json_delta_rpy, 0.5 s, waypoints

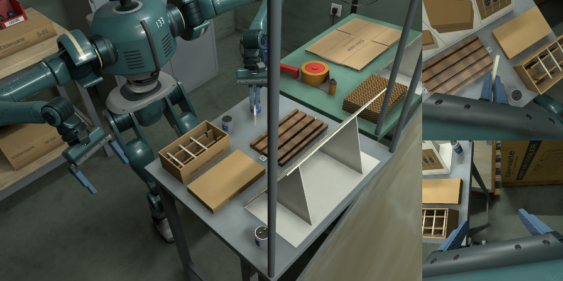R 435 -334 181, 48 17 -86, 31 -95 -1, 110. L 450 178 142, 32 -29 -90, -65 -76 1, 5. Base. Camera 1169 -436 890, -63 37 -69, 59 80 -11

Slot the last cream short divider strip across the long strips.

{"right": {"position": {"x": 0.0, "y": 0.0, "z": -0.4}}, "left": {"position": {"x": -46.7, "y": -105.9, "z": 1.4}, "rotation": {"roll": 1.3, "pitch": 1.0, "yaw": 33.3}, "grip": 0.00}, "base": {"forward": 0.0, "left": 0.1, "turn_left": 0.0}}
